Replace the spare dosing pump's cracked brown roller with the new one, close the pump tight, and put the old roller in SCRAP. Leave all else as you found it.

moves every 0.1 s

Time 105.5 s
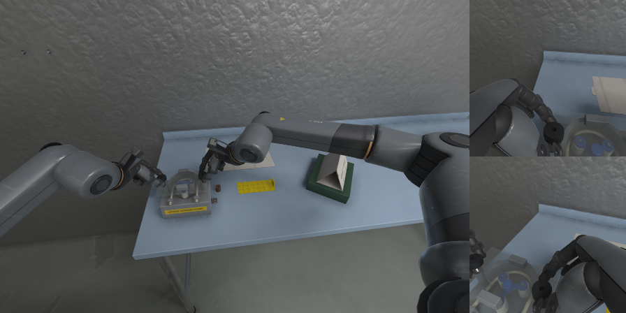C539 R471604359447583483482509598011t517528624i525565625m506545564r486543557e586554314 L437607355552583522550491414011t517473623i525436625m506456567r487458560e374579250 E486539

R500501498500516500500t501503499i500497499m500499503r500499502 L500500503500517500500t501494499i499507498
R500501498500516500500m500499504r500499503 L500500503500517500500t501492499i499508498m500500499r500500499
R500501498500517500500t501503499i500498499m500499504r500499503e492498505 L500500502500517500500t501490498i499510498m500500498r500500498
R499500498500517500500t501505499i500495499r500499503 L500500502500517500500t501492498i499506498m500500497
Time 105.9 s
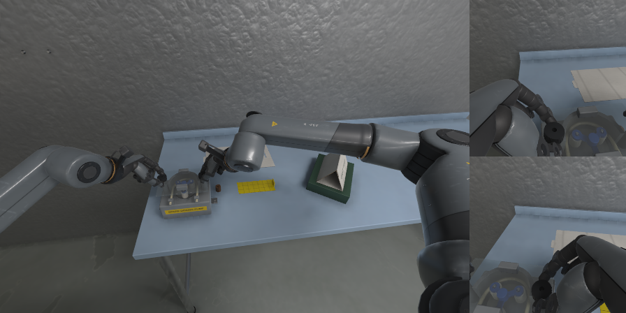C539 R471604359443582497507509599011t517527623i525565625m506544568r487542560e584553316 L437606356555583508527491404010t516473624i525436625m506456567r487458559e375579251 E486539

R499500498500514499500t501504499i500496499m500500501r500500501 L500500502501514500500t501496499i500504499m500500499
R500500499500508499500t500501500i500499500m500500499r500500499 L500500501501508500500t501500500i500501500m500500501r500500501
Rt500499500i500501500m500500498 Lt501501500i500499500m500500502
Rt500498500i500502500 Lt500502500i500499500
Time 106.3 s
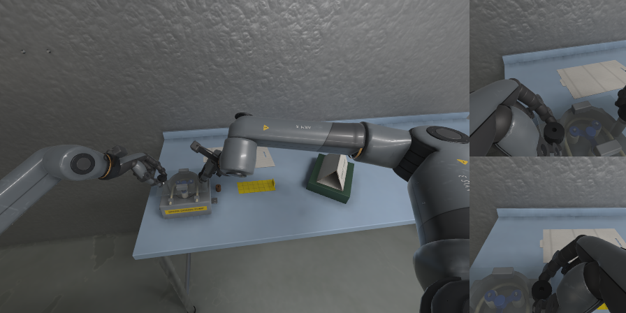C539 R472603358444583505521508597012t517526623i525565625m506544568r487541560e581553317 L437606356556583501514492401012t516474624i525435625m506456566r487458559e376580252 E486539

Rt500498500i500502500 Lt500502500i500498500
Rt500497500i500503500 Lt500503500i500498500
Ri500503500 Lt500503500i500497500
Ri500503500m500500502r500500502 Lt500502500i500497500m500500503r500501503
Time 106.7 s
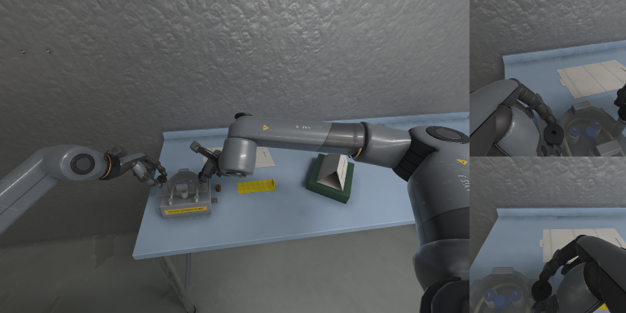C539 R472604358444583505521508597016t517523623i525568625m506544568r487541560e581553317 L437606356556583501514492401016t516477623i525433625m506456567r487458559e376580252 E486539

Rm500500505r500499504 Lm500501505r500501505
Rm500500506r500499505 Lm500500506r500501505
R500500501500498501500r500499504 L500500499500499500500m500500505r500501504
R502501503500494501500m500500503r500500503 L498500497500495500500m500500503r500501503
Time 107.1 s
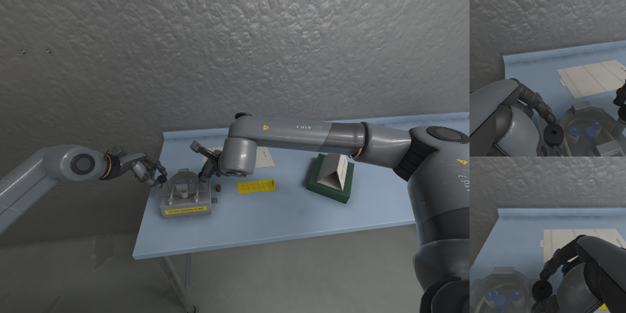C539 R471604359444583504519508598017t517523623i526570625m506543573r487540565e581553317 L437606356556583501514492401018t516477623i526431625m506456573r487459564e376580252 E486539

R503501506500490500500 L498501495500492500500
R500500509500488500500 L502501491500490500500m500500501
R493500511500488500500t500501500 L508500489500489500500
R482500510500489500500 L518500491500489500500
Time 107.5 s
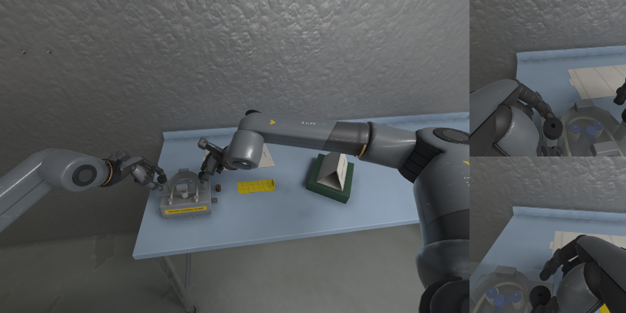C539 R471604362444583494503509600023t515517624i526570625m506543575r487540566e583553317 L437606353555583510529492405020t516477623i526426626m506456575r487460566e373578248 E486539

R478500501501491501500t502507500 L522501500500491500500
R491501479t502510499 L510501523499495500500i499508498
R507500466500499500500t502507499 L495500534
R518499484t500501500 L485499515i500501500
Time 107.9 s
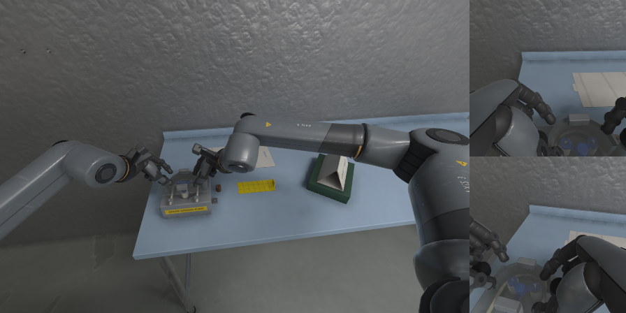C539 R467604354444583490495508600016t517524623i526570625m506543575r487540567e583553316 L441607360554583514537491407017t516478623i525432624m506456575r487460566e377579256 E486539

R523500503 L478499496i500499501
R528501504i500497499 L470499495t499496500
R527501505t500499500i499490499 L471499494t497491499i500499500
R509501523i499489498 L486499477t497483499e491497475
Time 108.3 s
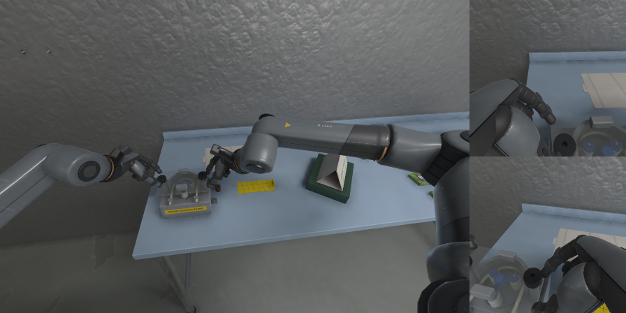C539 R477604356444582490494508600018t517524624i526572625m506543575r487540567e590551311 L431607358554583514537492408025t517485624i526431625m506456575r487460566e373577250 E486539

R492501535i500496499 L504501467t499487498
R481501517i500501500 L515502485t500497499
R477500497 L523500503t501502500
R471500494e479502514 L529499504
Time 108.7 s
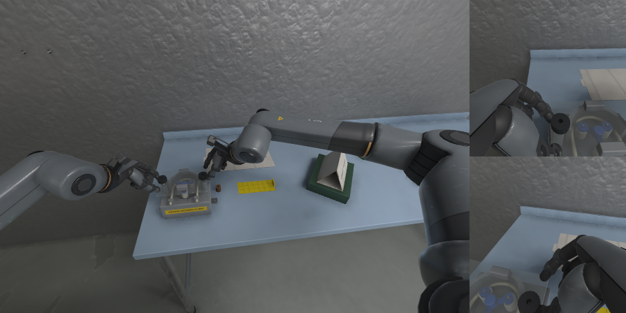C539 R473604364445583490494508599017t509523622i526569625m506543575r487540567e584553315 L436607352554583515538492408018t516474623i526424626m506456575r487460566e372578247 E486539

R470502491t509500501 L528500505i499507499
R480501474t514503501 L507501523i499508499
R497500467t507513499i500493498m500500499r500500499 L487501534i500502500
R515500484500500500500t502517497i499485496m500500497r500500497 L481501516
